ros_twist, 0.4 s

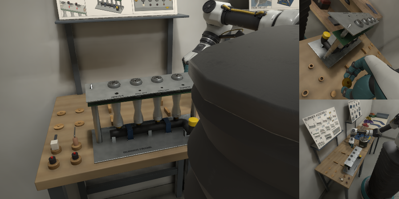R 424 -385 105, 1 -1 -100, 24 97 0, 18, tips 15 29 124, 23 62 125, 6 63 125, -10 42 57, -22 42 51. Base. Camera 52 248 393, 62 -65 -44, -73 -68 -2

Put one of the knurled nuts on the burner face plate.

twist: {linear: {x: -0.054, y: 0.101, z: 0.188}, angular: {x: -0.01, y: 0.01, z: 0.06}}
gripper: {position: 0.004}
thumb: {thumb_x: 0.000, thumb_y: 0.000, thumb_z: 0.000}
index: {index_x: 0.000, index_y: 0.000, index_z: 0.000}
middle: {middle_x: 0.000, middle_y: 0.000, middle_z: 0.000}
ring: {ring_x: -0.002, ring_y: 0.004, ring_z: -0.004}
little: {little_x: 0.000, little_y: 0.000, little_z: 0.000}
cmd_vel: {linear: {x: 0.000, y: 0.000}, angular: {z: 0.000}}
